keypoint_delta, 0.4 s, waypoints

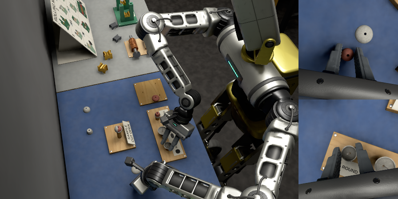R 67 1070 553, -34 87 -37, -73 1 69, 28. L -38 1094 426, -31 91 29, 68 0 73, 24. Base. Camera 1119, 0 82 58, 100 0 0

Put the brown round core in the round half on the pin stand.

R500500500510500491491500509 L500499501497501495503500502 B500500500
